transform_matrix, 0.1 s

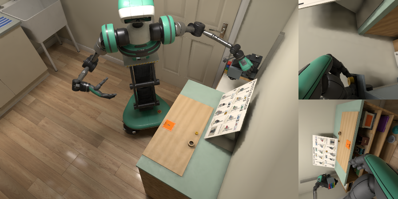R 346 -250 1103, -22 96 16, 71 27 -65, 96, tips 15 -12 123, 21 106 124, 4 106 125, -13 107 122, -28 104 102. L 309 788 952, 7 64 -76, -100 8 -2, 8, tips 16 -33 123, 15 -65 126, 7 -45 62, -10 -43 56, -22 -42 51. Base. Camera 1199 -112 2064, -59 8 -81, 19 98 -4
right matrix: 0.671 0.709 -0.218 0.346 0.029 0.269 0.963 -0.250 0.741 -0.653 0.160 1.103; gripper: 0.096; thumb: 0.015 -0.012 0.123; index: 0.021 0.106 0.124; middle: 0.004 0.106 0.125; ring: -0.013 0.107 0.122; little: -0.028 0.104 0.102
left matrix: -0.049 -0.997 0.067 0.309 -0.763 0.081 0.642 0.788 -0.645 -0.020 -0.764 0.952; gripper: 0.008; thumb: 0.016 -0.033 0.123; index: 0.015 -0.065 0.126; middle: 0.007 -0.045 0.062; ring: -0.010 -0.043 0.056; little: -0.022 -0.042 0.051
base: 0.000 0.000 0.000

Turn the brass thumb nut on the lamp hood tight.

right matrix: 0.671 0.708 -0.218 0.347 0.029 0.269 0.963 -0.250 0.741 -0.653 0.160 1.103
left matrix: 0.051 -0.999 -0.017 0.310 -0.763 -0.050 0.645 0.787 -0.645 -0.020 -0.764 0.951; gripper: 0.014; thumb: 0.016 -0.027 0.123; index: 0.015 -0.069 0.125; middle: 0.007 -0.045 0.064; ring: -0.010 -0.042 0.057; little: -0.022 -0.041 0.052
